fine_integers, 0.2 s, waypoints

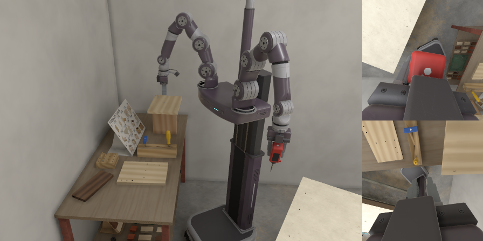R 276 -371 1221, 0 1 -100, -41 -91 -1, 22. L 83 474 1197, 0 0 -100, 77 -64 0, 46. Base. Camera 920 1270 1908, -38 -81 -45, -91 42 0
27649,-37078,122116,-30651,6586,42,2230,8255,47425,119679,-28384,-13384,-43,4573,0,0,0

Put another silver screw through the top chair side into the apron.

27641,-37102,122156,-30649,6586,45,2230,8298,47437,119886,-28414,-13328,-68,3580,8,2,3
